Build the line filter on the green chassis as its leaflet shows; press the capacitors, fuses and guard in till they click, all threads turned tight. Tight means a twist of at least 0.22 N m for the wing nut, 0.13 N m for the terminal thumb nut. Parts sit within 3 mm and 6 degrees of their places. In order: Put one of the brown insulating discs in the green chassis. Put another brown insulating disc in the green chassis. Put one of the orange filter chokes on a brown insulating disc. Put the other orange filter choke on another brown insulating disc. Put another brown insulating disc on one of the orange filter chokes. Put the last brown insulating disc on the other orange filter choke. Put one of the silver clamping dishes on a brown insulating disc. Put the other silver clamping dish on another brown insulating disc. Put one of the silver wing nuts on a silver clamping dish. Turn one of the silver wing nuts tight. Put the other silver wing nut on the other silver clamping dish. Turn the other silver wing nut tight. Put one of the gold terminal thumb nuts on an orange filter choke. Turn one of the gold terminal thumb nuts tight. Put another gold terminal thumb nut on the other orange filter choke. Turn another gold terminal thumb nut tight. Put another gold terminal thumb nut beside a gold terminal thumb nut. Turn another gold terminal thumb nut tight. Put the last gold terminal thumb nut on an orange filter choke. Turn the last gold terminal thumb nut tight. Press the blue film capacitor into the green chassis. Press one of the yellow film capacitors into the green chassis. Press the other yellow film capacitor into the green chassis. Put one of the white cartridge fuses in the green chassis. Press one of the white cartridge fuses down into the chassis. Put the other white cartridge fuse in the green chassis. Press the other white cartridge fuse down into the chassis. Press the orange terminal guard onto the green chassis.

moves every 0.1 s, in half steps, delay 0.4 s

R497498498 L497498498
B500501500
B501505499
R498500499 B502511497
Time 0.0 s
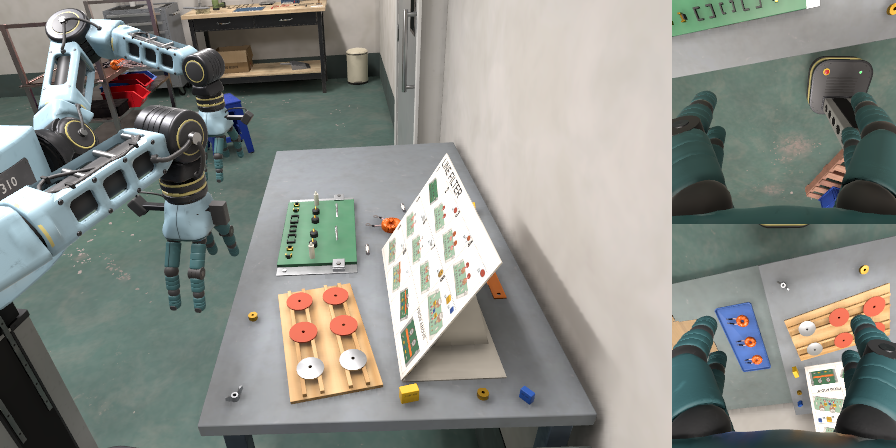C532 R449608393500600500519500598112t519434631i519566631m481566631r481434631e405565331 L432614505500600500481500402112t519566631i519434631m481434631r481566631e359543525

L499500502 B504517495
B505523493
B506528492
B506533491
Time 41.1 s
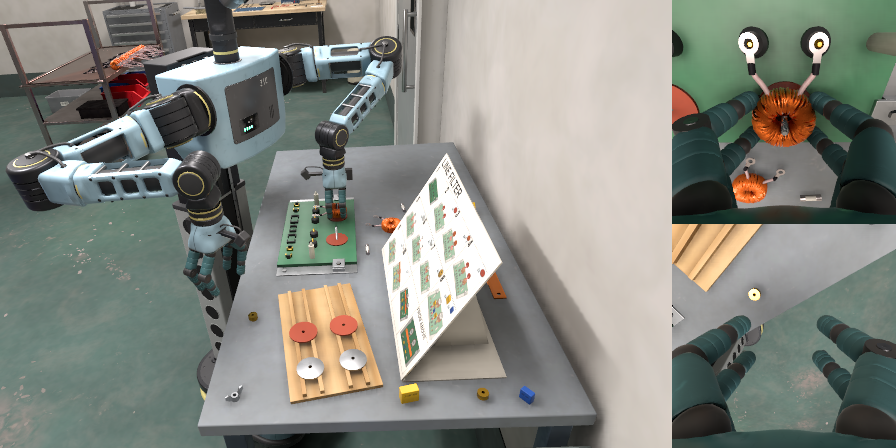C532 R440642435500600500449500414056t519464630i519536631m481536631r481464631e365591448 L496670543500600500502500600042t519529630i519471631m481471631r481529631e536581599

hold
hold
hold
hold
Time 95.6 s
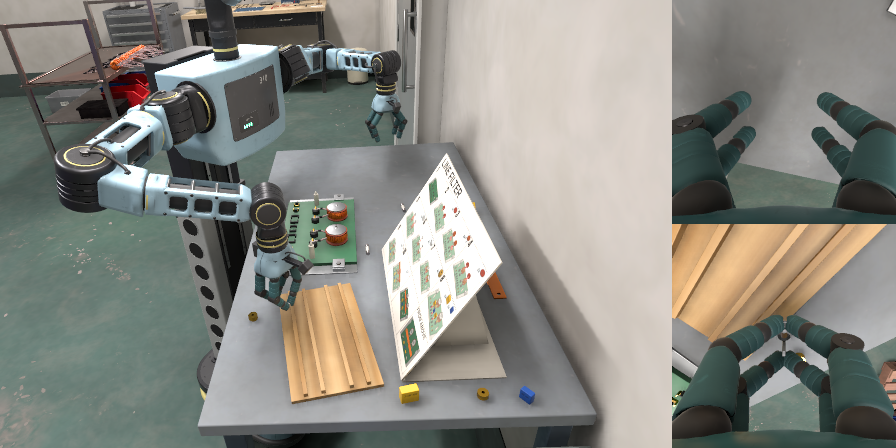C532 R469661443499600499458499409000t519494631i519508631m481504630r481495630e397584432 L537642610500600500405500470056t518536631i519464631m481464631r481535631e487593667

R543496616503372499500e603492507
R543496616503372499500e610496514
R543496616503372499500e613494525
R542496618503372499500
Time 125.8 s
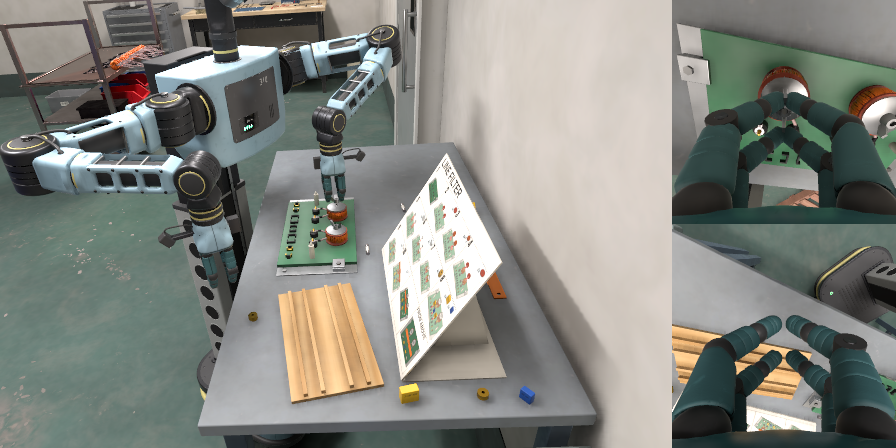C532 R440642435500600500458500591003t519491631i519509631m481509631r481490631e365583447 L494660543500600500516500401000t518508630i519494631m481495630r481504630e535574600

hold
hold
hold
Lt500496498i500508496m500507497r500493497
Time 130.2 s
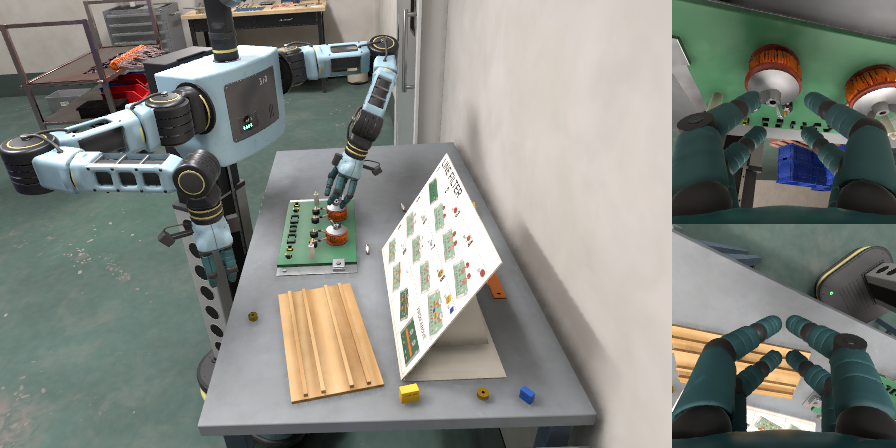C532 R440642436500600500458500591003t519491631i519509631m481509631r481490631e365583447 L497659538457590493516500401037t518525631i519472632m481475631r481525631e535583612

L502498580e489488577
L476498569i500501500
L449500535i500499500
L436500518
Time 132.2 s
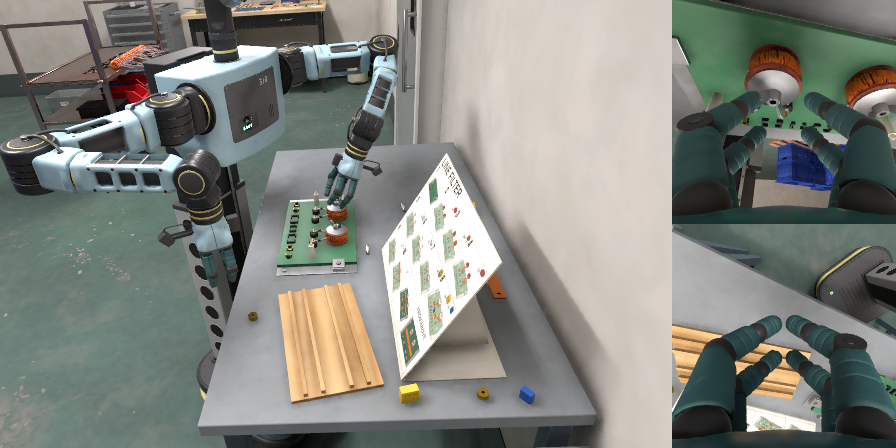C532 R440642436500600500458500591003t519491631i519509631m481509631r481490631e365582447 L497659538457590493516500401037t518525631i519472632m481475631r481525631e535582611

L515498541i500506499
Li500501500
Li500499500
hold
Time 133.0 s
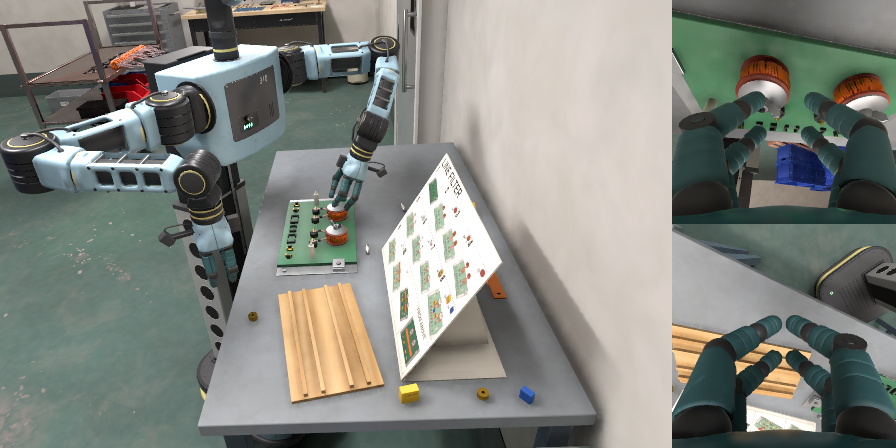C532 R440642435500600500458500591003t519491631i519509631m481509631r481490631e365582447 L499660538457590493516500401033t518525631i519476631m481475631r481525631e535582612

L446500529
L436500518
L436500530
L461500551e490496541
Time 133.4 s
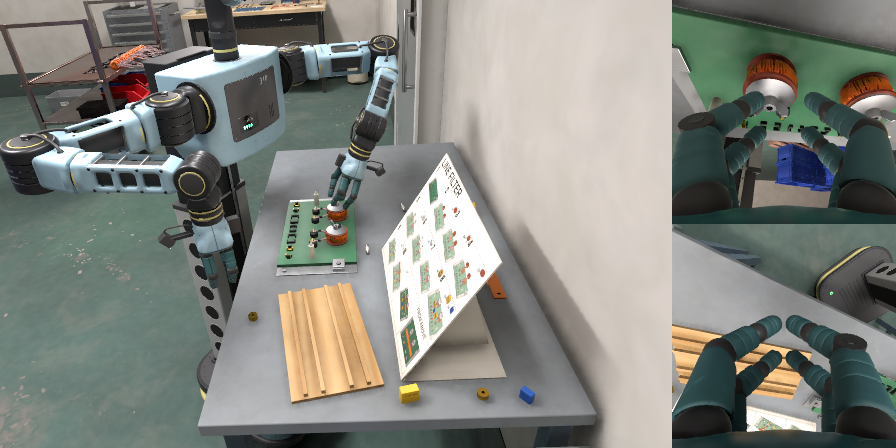C532 R440642435500600500458500591003t519491631i519509631m481509631r481490631e365582447 L496659542457590493516500401033t518525631i519475631m481475631r481525631e534582617

L500500567e481492568
L513500545t500498500
L497500498
L486500452t501495500
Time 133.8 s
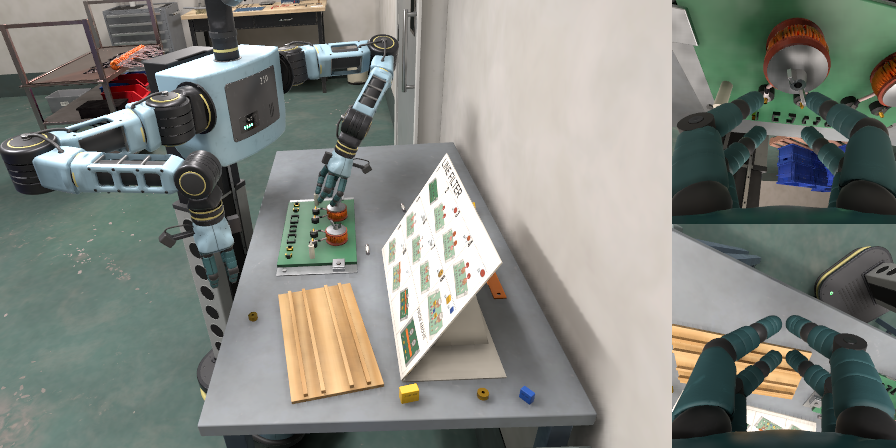C532 R440642435500600501458499591003t519491631i519509631m481509631r481490631e365582447 L487660547457590493516500401036t519527631i519475631m481475631r481525631e534582619

L496500424
L522500434t500499500
L549500468t500501500
L561498487
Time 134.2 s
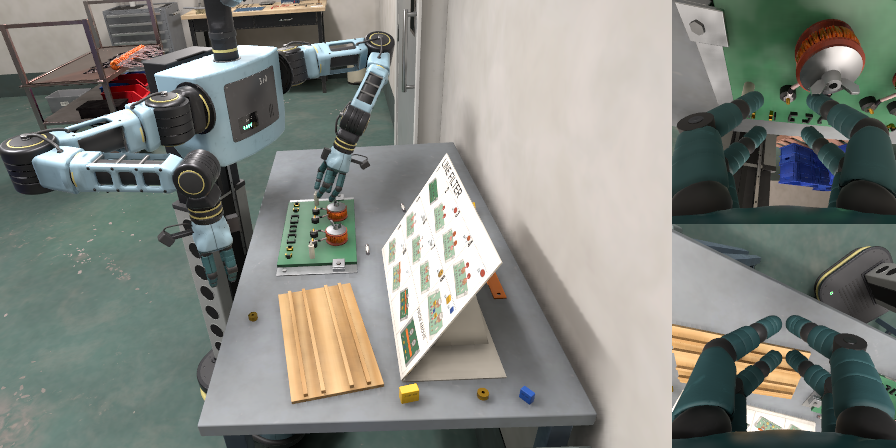C532 R440642436500600500458500591003t519491631i519509631m481509631r481490631e365583447 L487660550457590493516500401034t519525631i519475631m481475631r481525631e533582620

L563498476
L537500452
L499500434i500502500
L483500458i500505500
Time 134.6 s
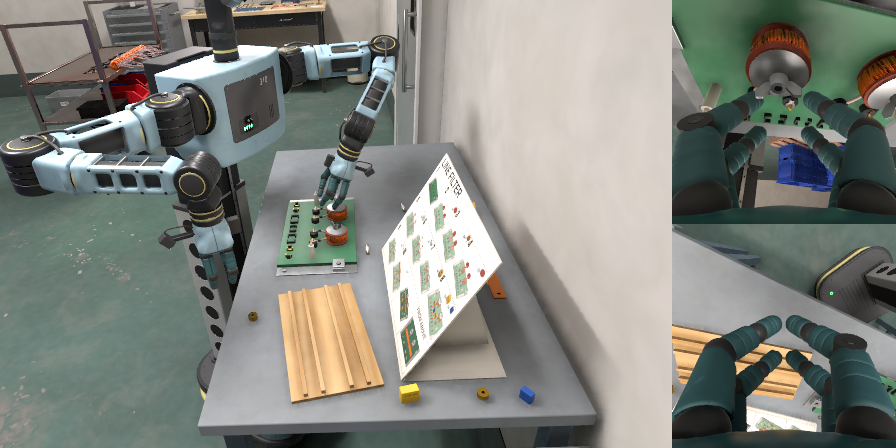C532 R440642435500600500458500591003t519491631i519509631m481509631r481490631e365583447 L493660541457590494516501401035t519525631i519474631m481475631r481525631e535582614

L500500507
L510500554i500509499e493492556
L501498582i500505499e489488577
L476498569i500501500
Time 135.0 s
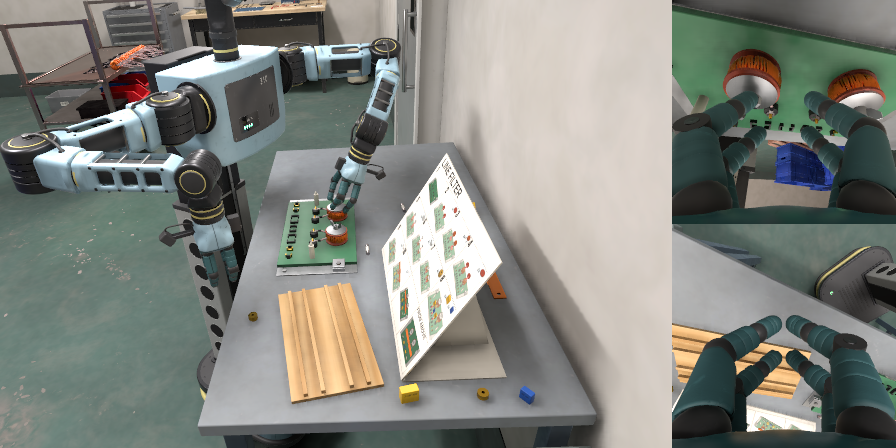C532 R441642435500600500458500591003t519491631i519509631m481509631r481490631e365583447 L496660533457590494516501401040t519525631i519469632m481475631r481525631e536583606

L447500534i500499500
L434500517
L434500529
L460500553i500499500
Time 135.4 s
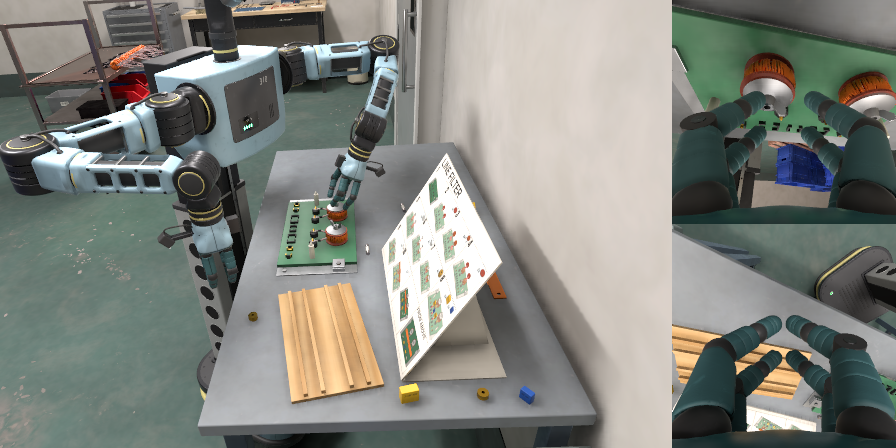C532 R440642436500600500458500591003t519491631i519509631m481509631r481490631e365582447 L496660543457590493516500401032t519525631i519477631m481475631r481525631e534582616

L499500569t499499500
L515500546
L498500496
L485500450t500495499
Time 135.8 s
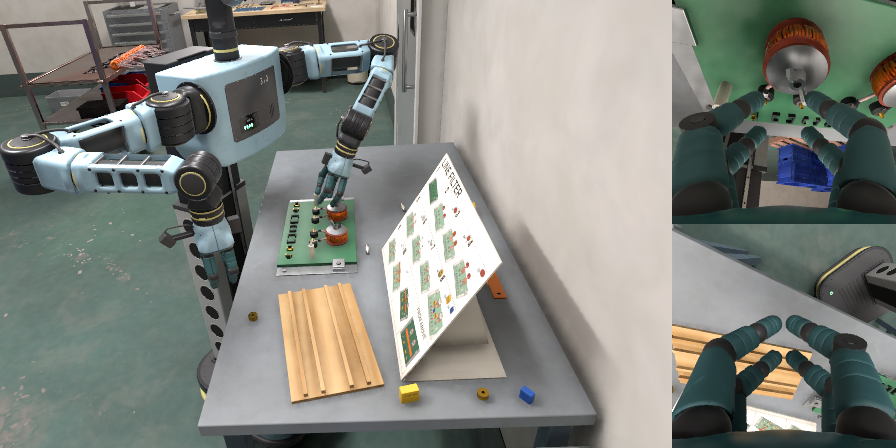C532 R440642435500600501458499591003t519491631i519509631m481509631r481490631e365582447 L487660547457590493516500401035t519527632i519476631m481475631r481525631e534582619

L496500424
L521500436t500500499e512498440
L548500470t500501500
L561498487
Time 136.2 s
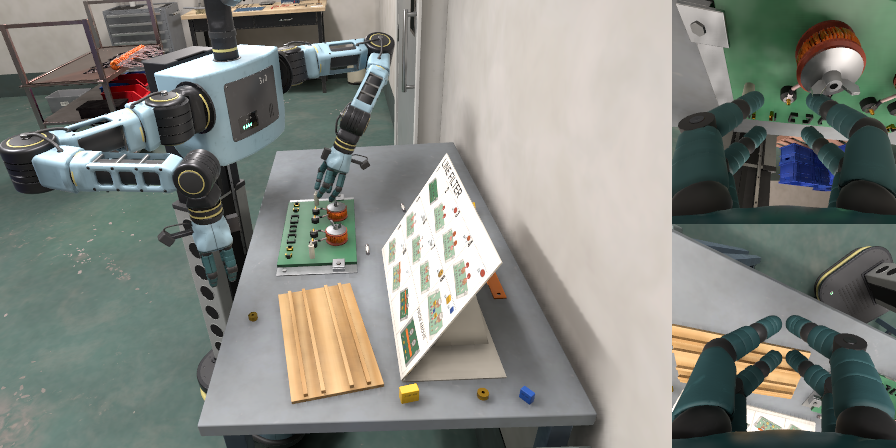C532 R440642436500600500458500591003t519491631i519509631m481509631r481490631e365582447 L487660549457590493516500401034t518525631i519475631m481475631r481525631e533582620

L563498476
L540500452
L501502436
L483500458i500505499
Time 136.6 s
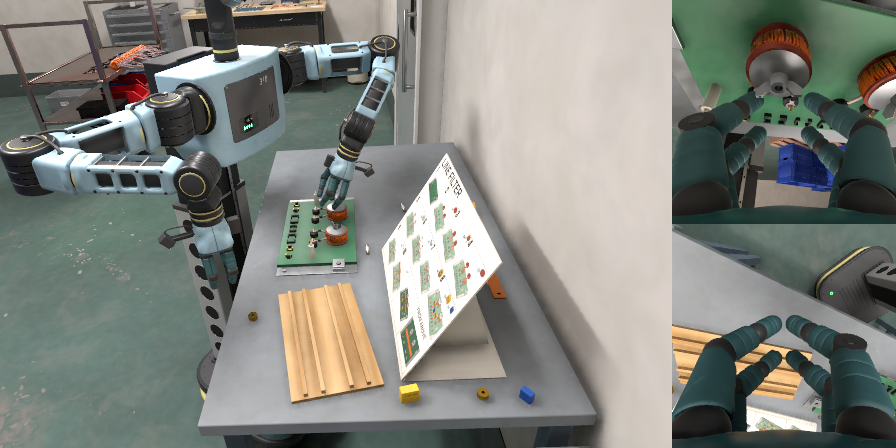C532 R440642435500600500458500591003t519491631i519509631m481509631r481490631e365582447 L493660541457590494516501401035t518525631i519474631m481475631r481525631e535582614

L499500506i500508499
L503498550i500515498
L493498575i500517498
L470498566i500507499e490494557
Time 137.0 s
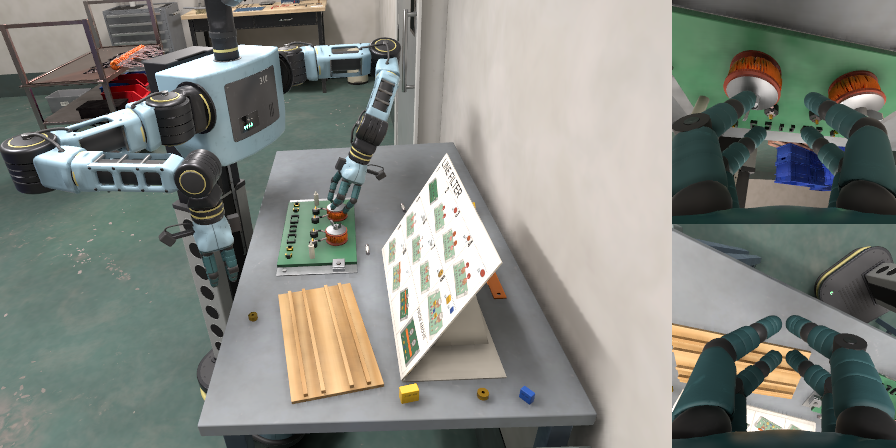C532 R441642436500600500458500591003t519491631i519509631m481509631r481490631e365582447 L497660533457590494516501401046t518525631i519463632m481475631r481525631e536583606

L450500533i500499500e497492512
L440502516
L444500520
L459500527
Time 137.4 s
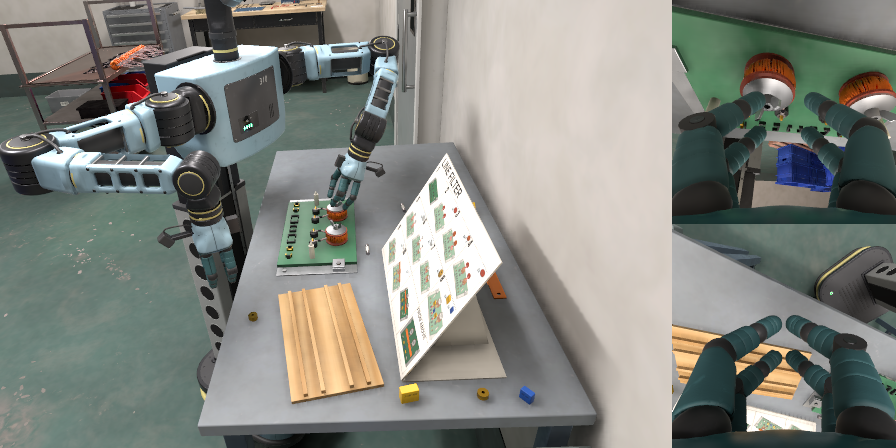C532 R440642435500600500458500591003t519491631i519509631m481509631r481490631e365582447 L496660542457590493516500401030t518525631i519479630m481475631r481525631e534583616

L481498517
L507502500503500483500
L533506487508500451500
L545510482511500430500
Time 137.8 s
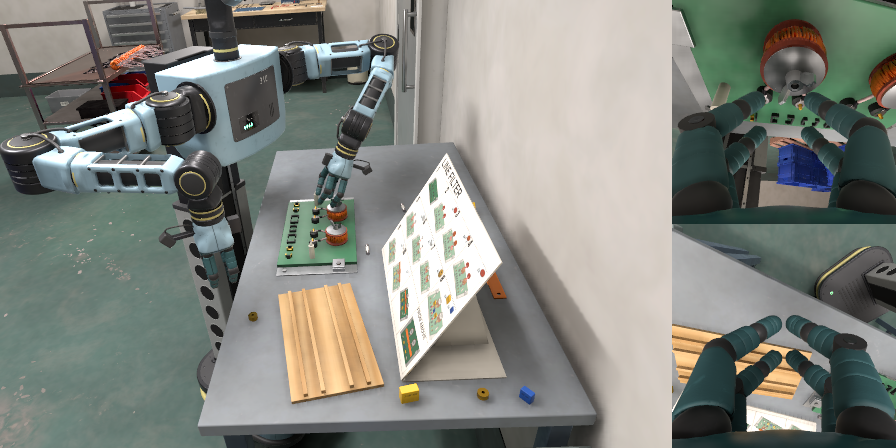C532 R440642435500600501458499591003t519491631i519509631m481509631r481490631e365582447 L487660546457590493516500401033t518525631i519476631m481475631r481525631e534582617

L542512483511500430500
L530510488508500447500
L516506496504500470500
hold
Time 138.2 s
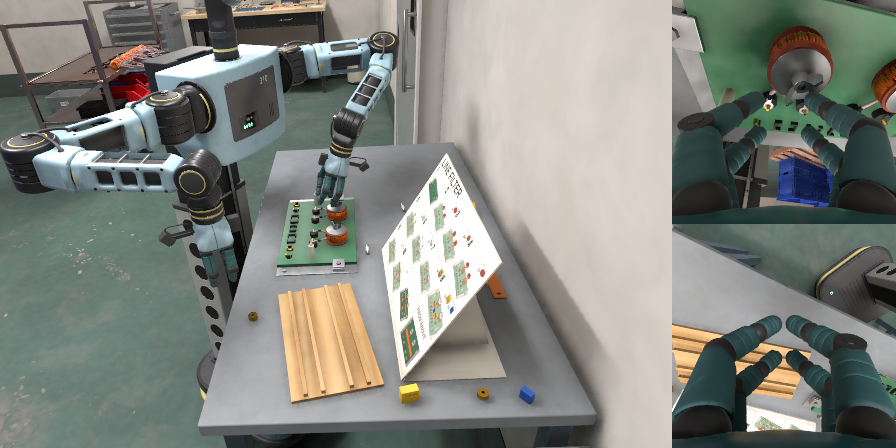C532 R441642436500600500458500591003t519491631i519509631m481509631r481490631e365582447 L491661545477597497516500401033t518525631i519476631m481475631r481525631e535578610

hold
L501498503
hold
L499500502500480500500
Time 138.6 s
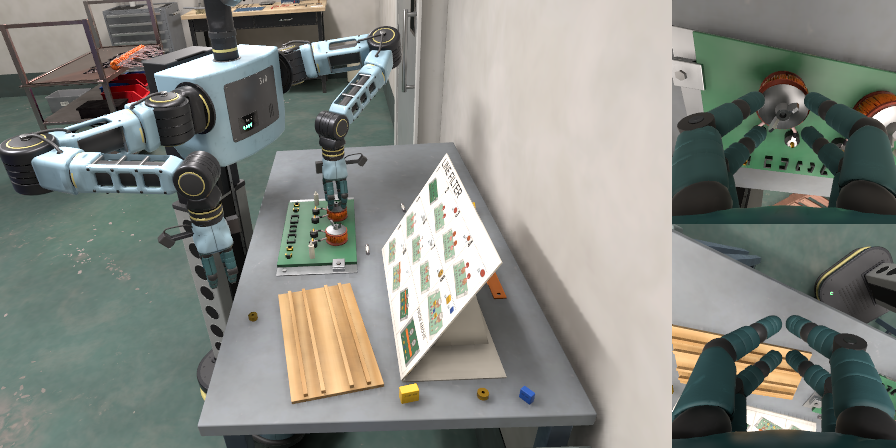C532 R440642435500600500458500591003t519491631i519509631m481509631r481490631e365582447 L495663543500600500516500401033t518525631i519476631m481475631r481525631e535574600

L499500502500446500500e500500500
L498500503500412500500t500495500i500504501m500505500r500495500
L499500502500396500500
L499500502500410500500t500495500i500504500m500505500r500495500
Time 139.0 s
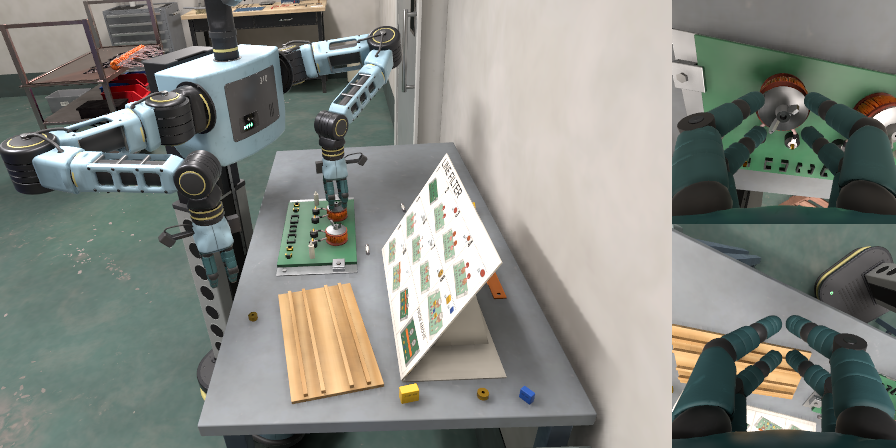C532 R440642435500600500458500591003t519491631i519509631m481509631r481490631e365582447 L496663543500600500518500402033t518525631i519476631m481475631r481525631e535574600

L501500503500444500500t500495500i500505500m500505500r500495500
Lt500495500i500506500m500505500r500495500
Lt500495500m500505500r500495500
Lt500495500i500505500m500505500r500495500
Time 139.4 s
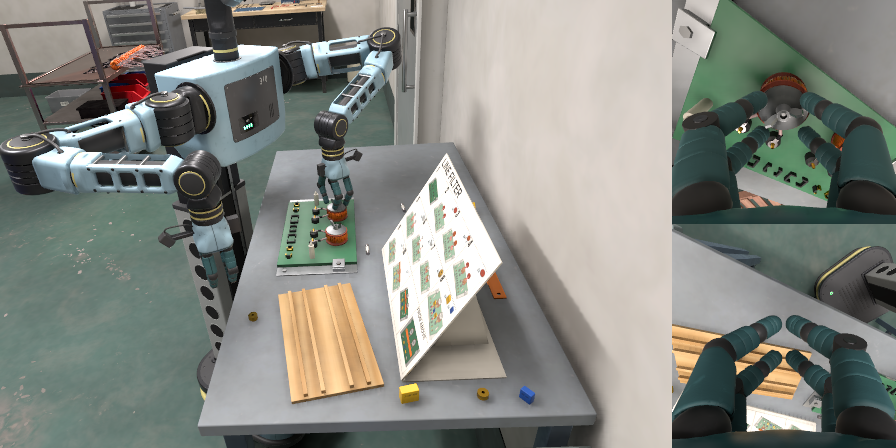C532 R440642435500600500458500591003t519491631i519509631m481509631r481490631e365582447 L496663543500600500566500425025t518520631i519479631m481479631r481521631e535576600

Lt500495500i500506500m500505500r500495500
Lt500495500m500505500r500495500
Lt500496499i500506498m500506498r500494498
Lt501489495i500517492m500518492r500482492
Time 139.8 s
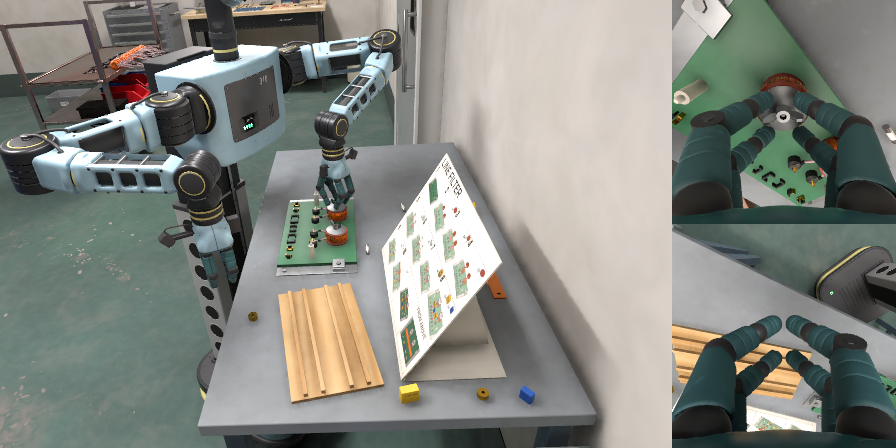C532 R440642435500600500458500591003t519491631i519509631m481509631r481490631e365582447 L496663543500600500573500432013t518514631i519485631m481485631r481515631e535576601

Lt501496499i500506498m500506498r500494498
Lt500493497i500511495m500511495r500489495
Lt500503502i500497502m500497502r500503502
hold
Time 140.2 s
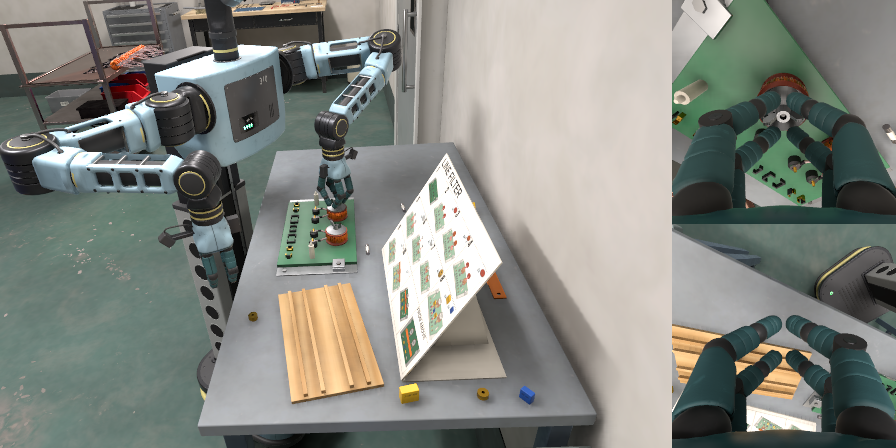C532 R440642435500600500458500591003t519491631i519509631m481509631r481490631e365582447 L496663543500600500573500432000t518507630i519493629m481493629r481507629e535576601

hold
Lt500501500i500498501
hold
L499500502500520500500
L499500502500556500500
L499500502500590500500e497484489
L498498503500610500500
L498498503500616500500
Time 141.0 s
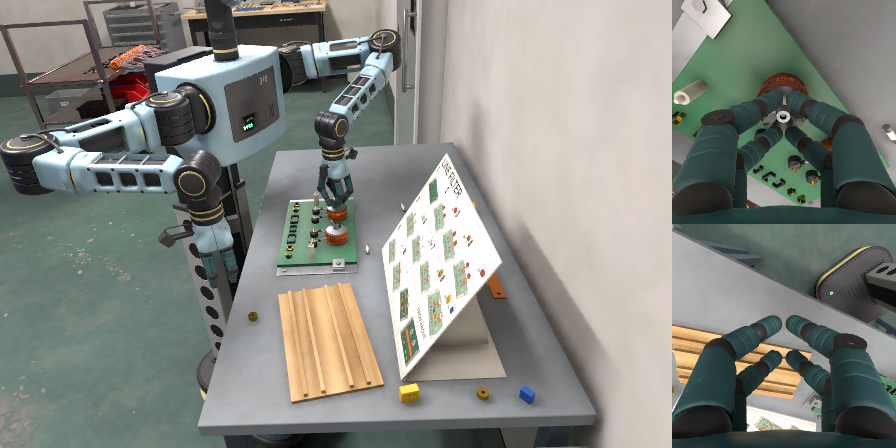C532 R440642435500600500458500591003t519491631i519509631m481509631r481490631e365582447 L496663543500600500572500430002t519509631i519491631m481491631r481509631e535576601

L498498503500616500500
L499500502499616502500m500499500
L499500502499618502500e497484494
L499500502499618502500
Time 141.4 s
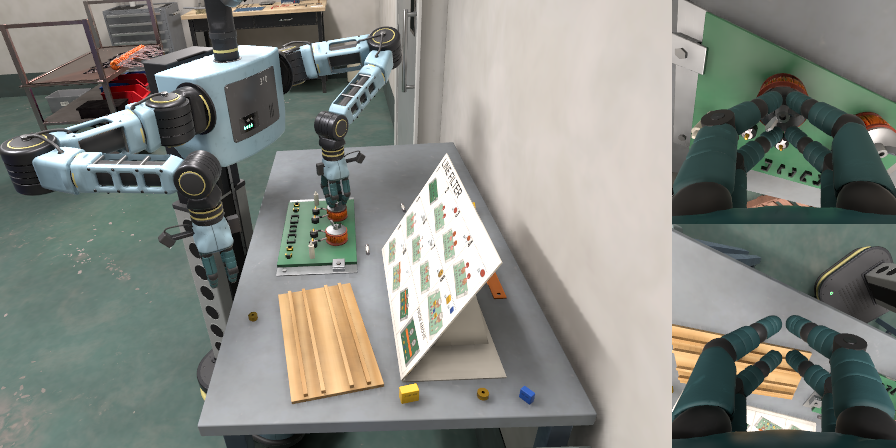C532 R440642435500600500458500591003t519491631i519509631m481509631r481490631e365583447 L496663543500600501522501402002t519509631i519491631m481491631r481509631e535574599

L501498503498618499500m500498500
L501498503498596499500t499501501
L501498503500560500500m500498501
Lt499502501
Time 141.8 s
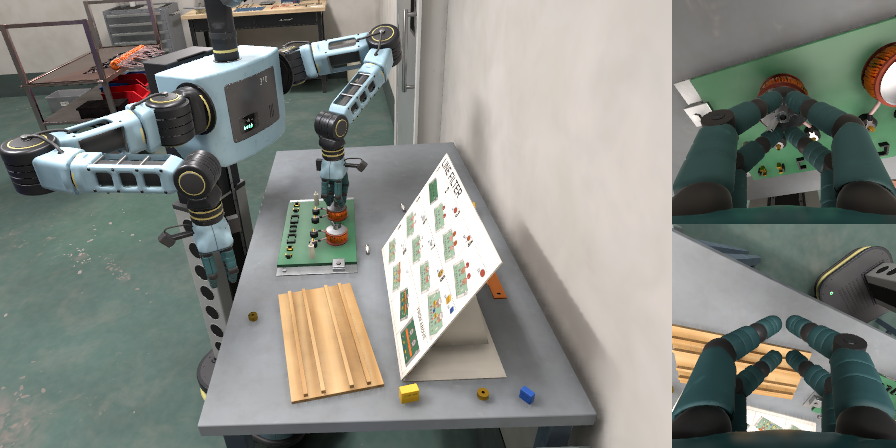C532 R440642435500600500458500591003t519491631i519509631m481509631r481490631e365583447 L496663543500600500455500411002t519508631i519491631m481492631r481509631e535572598

Lm500497501
hold
hold
L499500502500534500500
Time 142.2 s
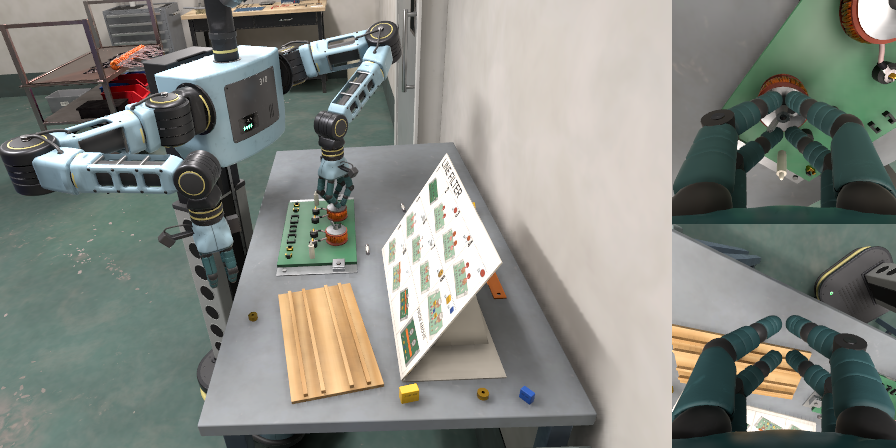C532 R440642435500600500458500591003t519491631i519509631m481509631r481490631e365583447 L496663543500600500422500438002t519509631i519491631m481492631r481509631e534571598

L499500502500568500500m500496501e498488492
L499500502500596500500
L501498503500602500500t499502500
L499498502499604502500
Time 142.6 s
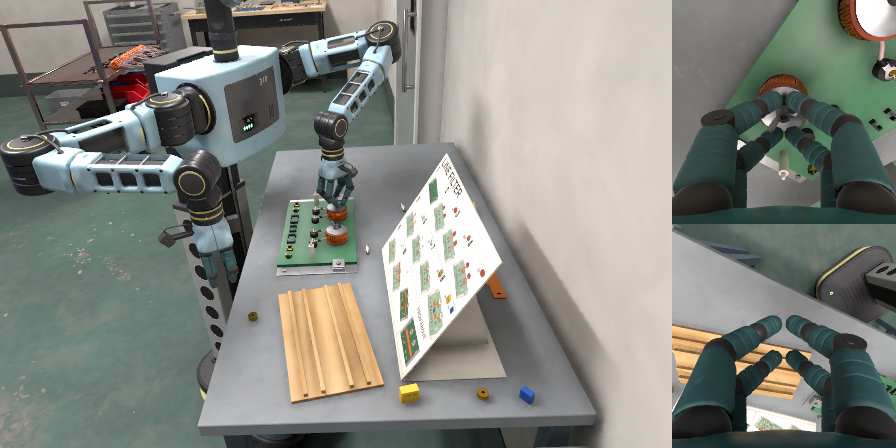C532 R440642435500600500458500591003t519491631i519509631m481509631r481490631e365583447 L496663543500600500419500441002t519509631i519491631m481492631r481509631e534571598

L499498502499600502500
L499498502500572500500m500495502
hold
L500498500
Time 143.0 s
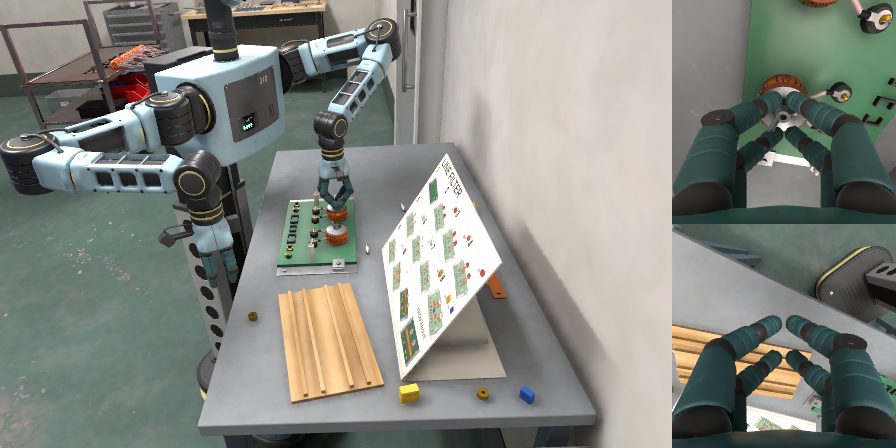C532 R440642435500600500458500591003t519491631i519509631m481509631r481490631e365582447 L495663543500600500400500494002t519509631i519491631m481492631r481509631e534568596

L500498500500504500500m500494502
Lt498503501
hold
L500498500500498500500m500493502
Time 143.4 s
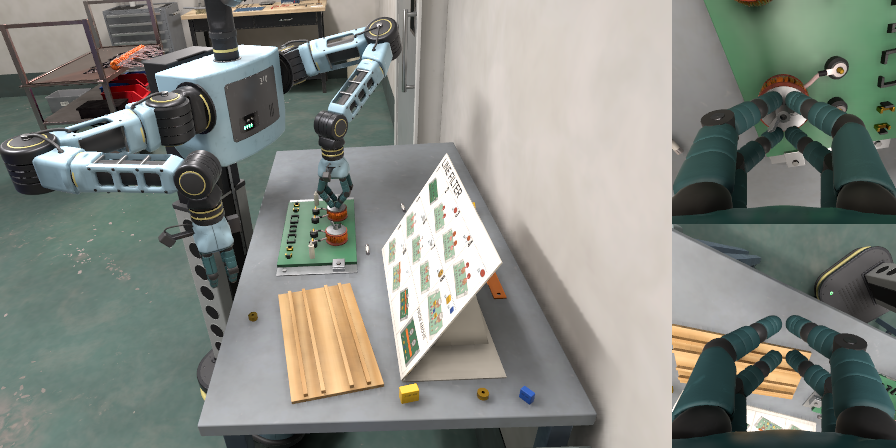C532 R440642435500600500458500591003t519491631i519509631m481509631r481490631e365582447 L496663543500600500403500524002t519509631i519491631m481492631r481509631e534568596

L499496502500480500500e498494499
L499492502500460500500
L499480502500458500500m500493502
L502468501500468500500t499508500i500494500m500488501r500507500
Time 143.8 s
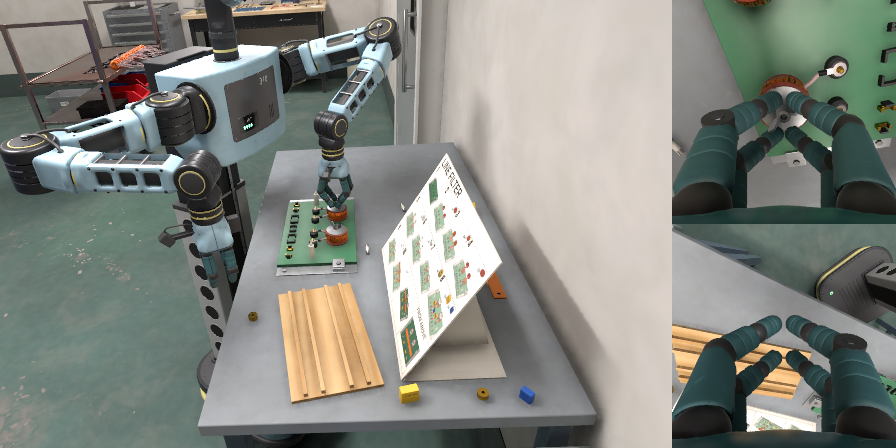C532 R440642435500600500458500591003t519491631i519509631m481509631r481490631e365582447 L496663543500600500403500524002t519509631i519491631m481492631r481509631e534568596

L520462502500482500500t500517500i500486500m500480499r500514500
L543464502t501512500m500484499r500513500
L590476502500494500500t501505500m500495499
L632488501500494500500t501499499m500503499
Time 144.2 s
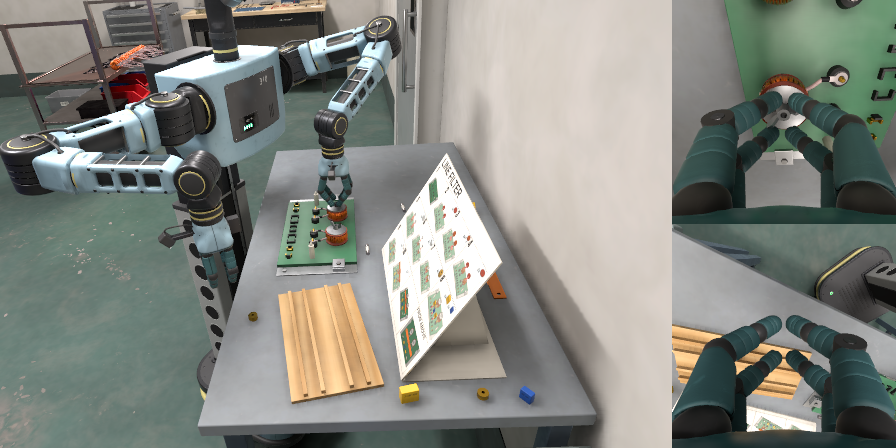C532 R440642435500600500458500591003t519491631i519509631m481509631r481490631e365583447 L496660543500600500400500503007t517513632i519490631m481485632r481510631e533566597

L660500501500492500500m500505500
L671506501500490500500m500504500e501516542
L675510498501490498500e503518515
L675512491499490497500e505518491
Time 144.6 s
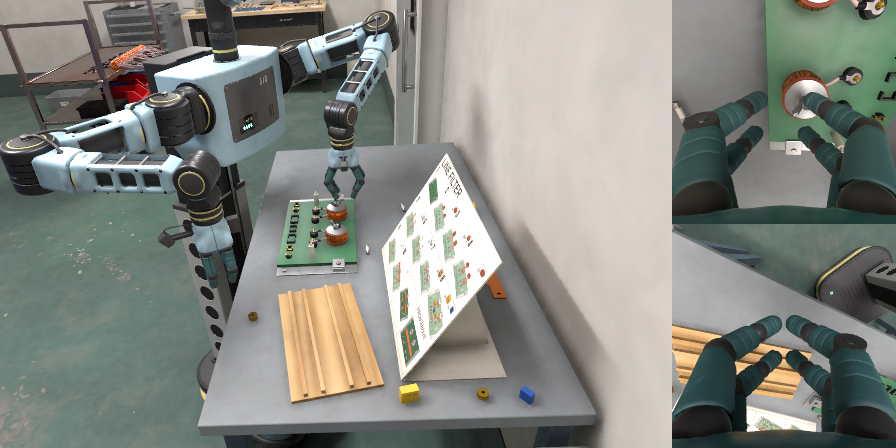C532 R440642435500600500458500591003t519491631i519509631m481509631r481490631e365583447 L508655543500600500400500498031t518524631i519477631m481473631r481523631e533565606

L671516477499488497500
L662518458499486497500
L625522421499482497500
L585524387500478496500
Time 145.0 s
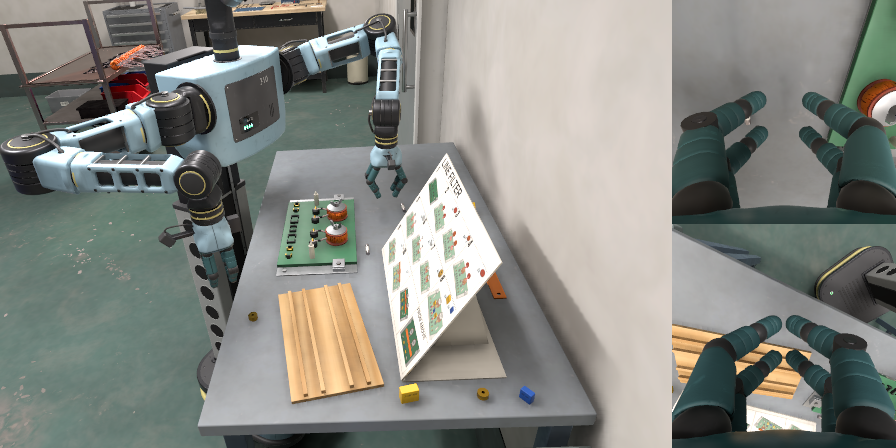C532 R440642435500600500458500591003t519491631i519509631m481509631r481490631e365583447 L538657542499600500400499492030t518523631i519477631m481477631r481523631e534568611

L539524382499480495500
L511520402499486495500
L498512441498492496500
hold
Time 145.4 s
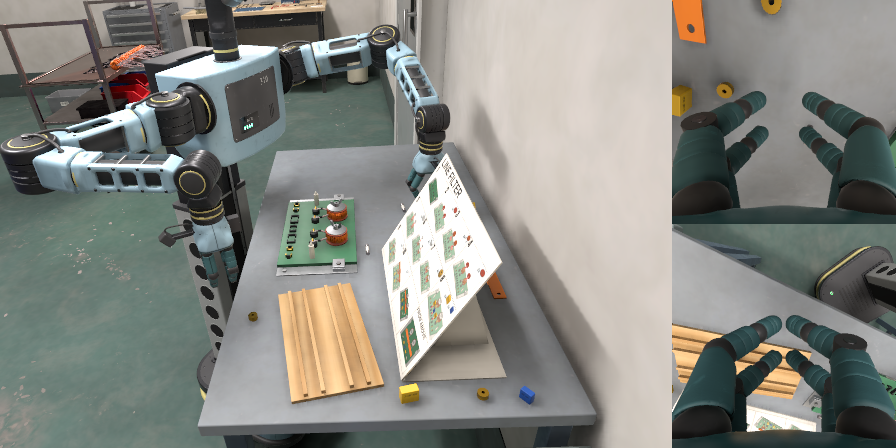C532 R441642436500600500458500591003t519491631i519509631m481509631r481490631e365583447 L561660531498600501402498482030t518523631i519477631m481477631r481523631e535576596

L497502494
hold
hold
hold
